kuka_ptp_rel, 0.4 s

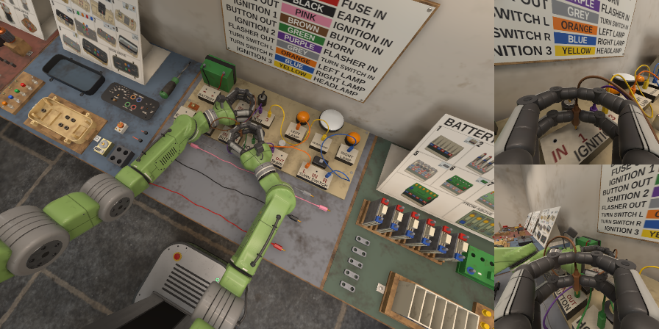R joints 4 -4 44 52 105 -68 23, 661 -21 138, 58 81 -4, 81 -58 0, 0, tips 19 -7 132, 18 5 131, -18 11 130, -18 -11 130. L joints -6 35 2 44 109 -32 -6, 806 0 84, 83 -55 -7, -56 -83 0, 0, tips 19 6 130, 18 -5 131, -18 -11 130, -18 11 130. Torso joints 718. Base. Camera 361 -210 790, 29 16 -94, 46 -89 -1

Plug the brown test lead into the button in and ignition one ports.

L: PTP_REL {A1 0.05, A2 0.36, A3 -0.78, A4 -0.29, A5 1.36, A6 -0.22, A7 -1.42}
